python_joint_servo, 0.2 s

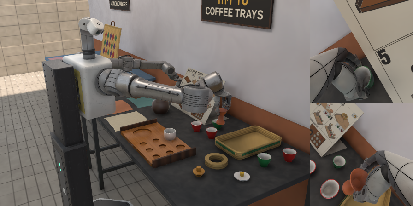R joints 50 80 -58 119 56 -54 49, 641 -352 174, 0 -1 -100, 98 21 0, 48, tips 13 16 134, 26 80 135, 7 81 135, -11 47 60. L joints 69 38 -68 30 -107 43 -161, 871 312 55, 0 0 -100, -99 -14 0, 49, tips 13 -17 134, 25 -82 135, 7 -83 135, -11 -44 62. Torso joints 725. Base. Camera -488 -1458 828, 50 79 -36, 84 -55 -4
right.servo_j([0.867, 1.388, -1.005, 2.069, 0.971, -0.936, 0.849])
right.gripper.move(0.048)
right.move_thumb(0.013, 0.016, 0.134)
right.move_index(0.026, 0.080, 0.135)
right.move_middle(0.007, 0.081, 0.135)
right.move_ring(-0.011, 0.047, 0.060)
left.servo_j([1.210, 0.655, -1.183, 0.526, -1.859, 0.746, -2.811])
left.gripper.move(0.049)
left.move_thumb(0.013, -0.017, 0.134)
left.move_index(0.025, -0.082, 0.135)
left.move_middle(0.007, -0.083, 0.135)
left.move_ring(-0.011, -0.044, 0.062)
torso.move(0.725)
base.move(0.000, 0.000, 0.000)

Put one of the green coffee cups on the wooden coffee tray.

right.servo_j([0.867, 1.388, -1.005, 2.070, 0.971, -0.937, 0.850])
right.gripper.move(0.033)
right.move_thumb(0.013, 0.025, 0.133)
right.move_index(0.025, 0.075, 0.135)
right.move_middle(0.007, 0.078, 0.134)
right.move_ring(-0.011, 0.046, 0.061)
left.servo_j([1.242, 0.723, -1.198, 0.633, -1.868, 0.803, -2.754])
left.gripper.move(0.035)
left.move_thumb(0.013, -0.026, 0.133)
left.move_index(0.025, -0.077, 0.134)
left.move_middle(0.007, -0.078, 0.134)
left.move_ring(-0.011, -0.045, 0.061)
